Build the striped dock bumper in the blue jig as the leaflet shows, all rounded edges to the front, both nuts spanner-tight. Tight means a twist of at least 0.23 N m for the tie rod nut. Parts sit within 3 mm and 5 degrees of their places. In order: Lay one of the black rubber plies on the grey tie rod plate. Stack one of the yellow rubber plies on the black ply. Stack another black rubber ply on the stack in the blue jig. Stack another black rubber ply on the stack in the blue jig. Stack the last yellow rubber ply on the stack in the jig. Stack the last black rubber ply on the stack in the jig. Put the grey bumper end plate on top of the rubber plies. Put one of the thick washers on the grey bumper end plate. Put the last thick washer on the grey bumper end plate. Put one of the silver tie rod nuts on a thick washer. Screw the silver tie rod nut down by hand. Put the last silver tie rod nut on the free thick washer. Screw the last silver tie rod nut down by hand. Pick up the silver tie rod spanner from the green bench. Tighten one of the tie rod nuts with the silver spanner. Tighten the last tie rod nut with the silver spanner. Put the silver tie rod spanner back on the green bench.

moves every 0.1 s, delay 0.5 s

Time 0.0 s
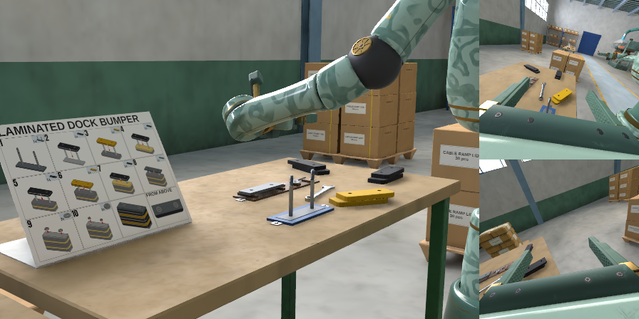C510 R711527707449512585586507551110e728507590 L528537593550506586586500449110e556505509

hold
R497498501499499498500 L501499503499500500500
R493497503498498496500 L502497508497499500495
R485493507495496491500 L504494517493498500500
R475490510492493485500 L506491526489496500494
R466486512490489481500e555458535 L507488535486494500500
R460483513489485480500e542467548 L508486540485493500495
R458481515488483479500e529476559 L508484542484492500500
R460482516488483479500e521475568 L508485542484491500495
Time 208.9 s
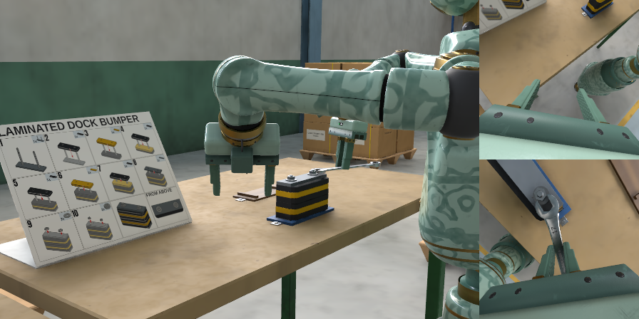C510 R565576637487599494459500591018e619509695 L500558488501582557600500499072e569517438

R500500494499505500500
R499499494499504500500
R498499495500503500500
R497499496500503500500
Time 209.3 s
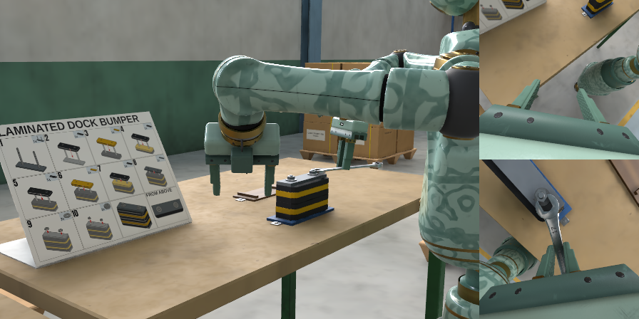C510 R566576635487599496466499594018e617509694 L500558488501582557600500499072e569517438

R496499496
R496499496500501500500
R497499497500501500500
hold
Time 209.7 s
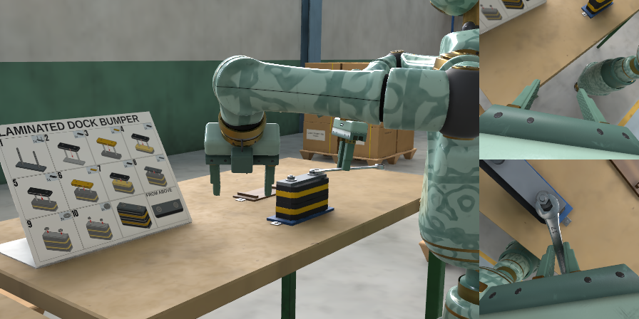C510 R565576633486599497473500596018e615509693 L500558488501582557600500499072e569517438

hold
R501499498500504500500
R502499495500508500500
R502500491500513500500
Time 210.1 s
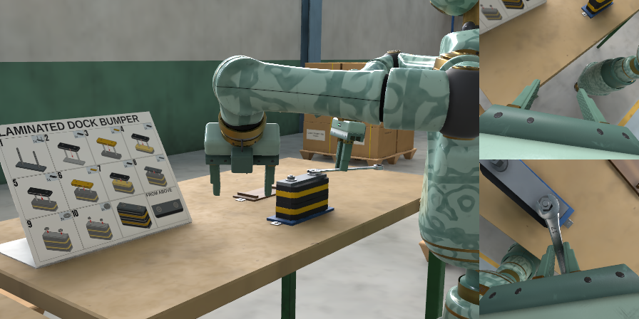C510 R563576631486599497476499597018e612510692 L500558488501582557600500499072e569517438

R502500488500517500500
R501499487499518500500
R501499487499518500500
R500499487499518500500
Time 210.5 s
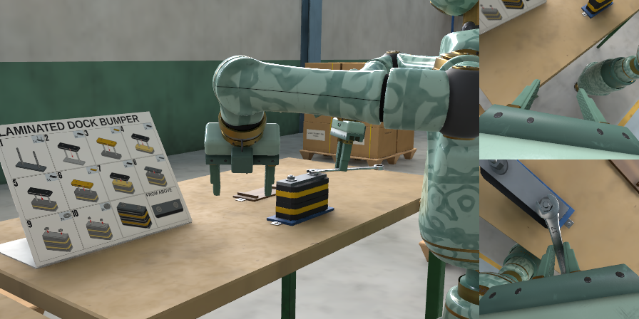C510 R563576631486599497480500598018e611510692 L500558488501582557600500499072e569517438

R499499487500518500500
R498499487500518500500
R497499487499518500500
R496500487499518500500
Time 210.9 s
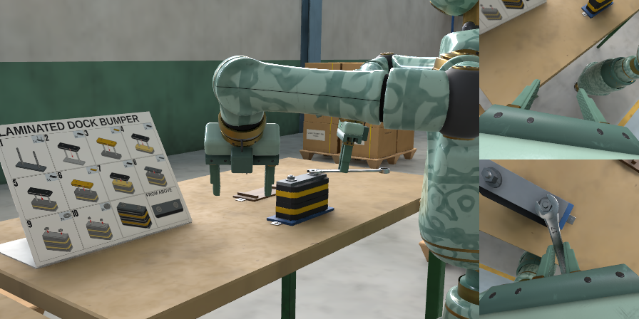C510 R564576626486599501504499600018e606511689 L500558488501582557600500499072e569517438

R495500488499518500500
R494500488499518500500
R494500489500517500500
R494499491500514500500
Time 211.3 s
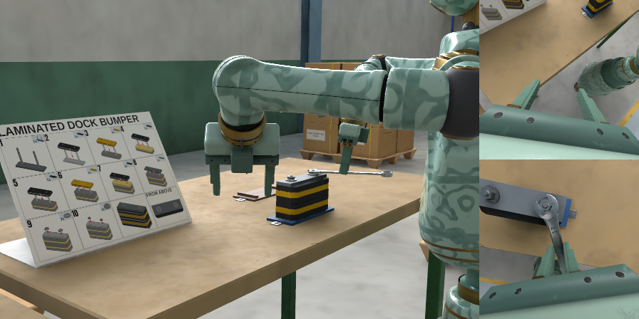C510 R563576621486599505531499595018e599512685 L500558488501582557600500499072e569517438

R496499493499510500500
R497499496499506500500
hold
hold
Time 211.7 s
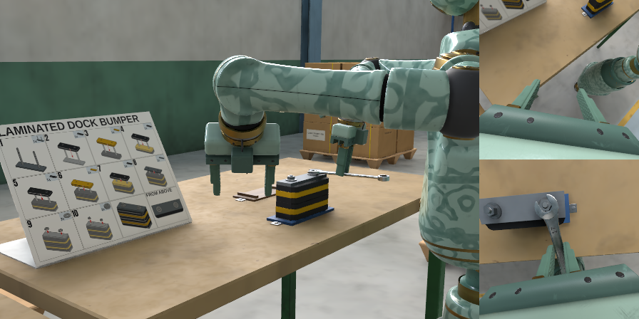C510 R561576616488599508556499583018e593514680 L500558488501582557600500499072e569517438

R500500499
R500500499499499501500
R501500501499496501500
R502500502499493500500
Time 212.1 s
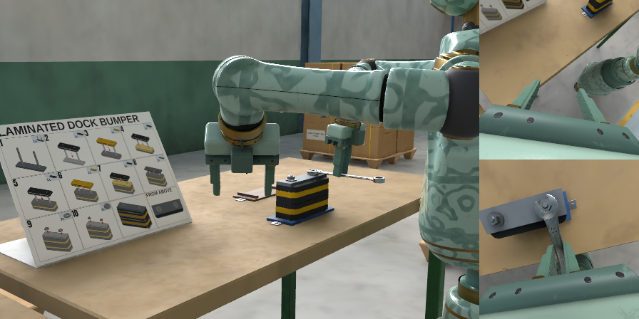C510 R560576614490599510566499575018e590516676 L500558488501582557600500499072e569517438

R504499501
R506499499
R511499496
R515498494
R515489494500499500500
R511482495500497500500
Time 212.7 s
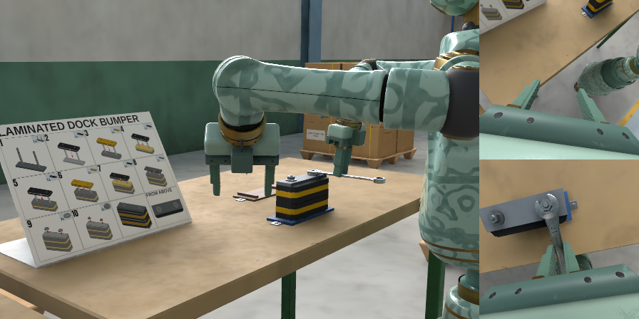C510 R560576614489599509563500578018e591516678 L500558488501582557600500499072e569517438

R500483496500488500500
R488488497500478499500
R480493499500471499500
R477497499499469500500
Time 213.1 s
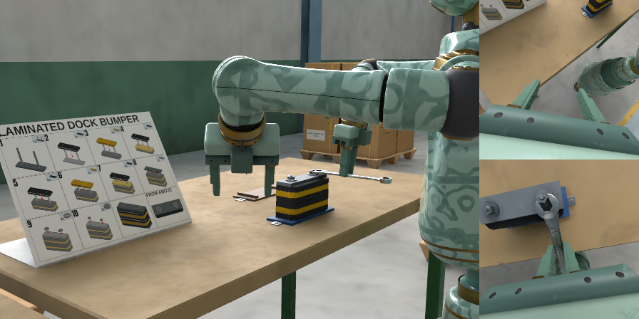C510 R564576613489599508561500579018e591516678 L500558488501582557600500499072e569517438

R477500499499470501500
R480502499500474501500
R486506499500483501500
R492509499500491501500
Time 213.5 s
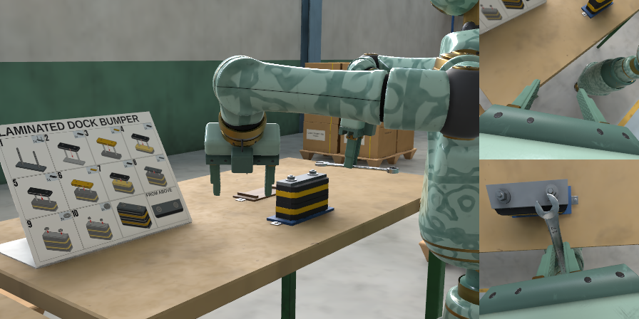C510 R565569611488599506546500589018e590511677 L500558488501582557600500499072e569517438

R497507500
hold
hold
hold
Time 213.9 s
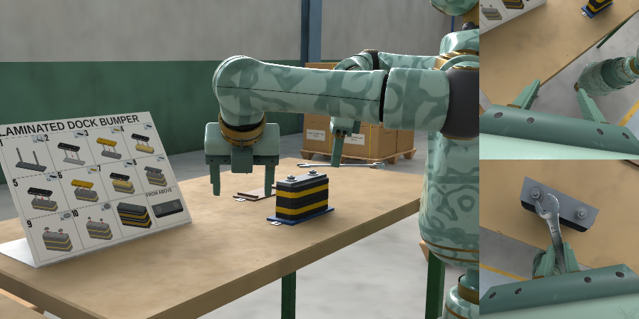C510 R555569610487599500504500600018e590509677 L500558488501582557600500499072e569517438

hold
hold
R501501500
R501504501500500499500
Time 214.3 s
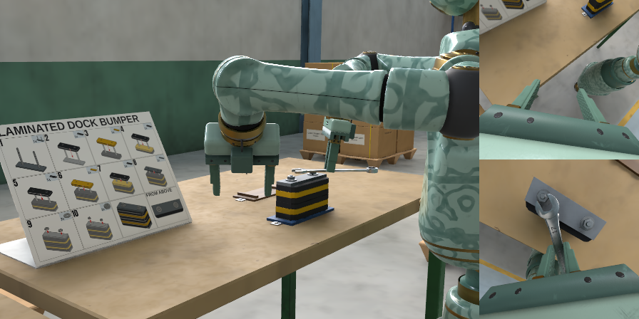C510 R553572610486599499496500600018e590510677 L500558488501582557600500499072e569517438

R502505501
R501505500
R501504500
R500504500
R500503500
R499501500
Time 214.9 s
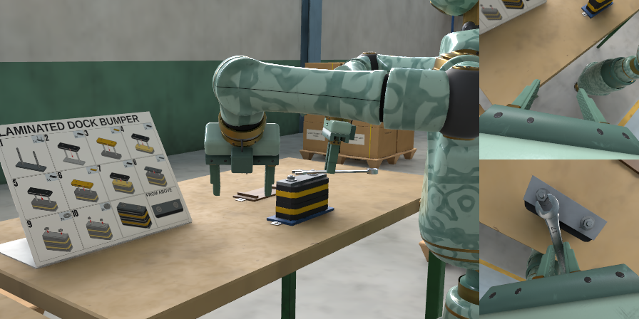C510 R553573610487599499496500600018e590511677 L500558488501582557600500499072e569517438

R498500499
R499499497500501500500
R500499495500502500500
R500499494500504500500
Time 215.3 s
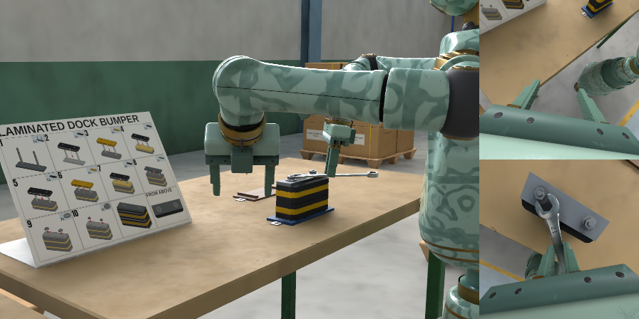C510 R553576610487599499496500600018e590512677 L500558488501582557600500499072e569517438

R499499494500505500500
R498499494500505500500
R498499494500505500500
R498499494500505500500
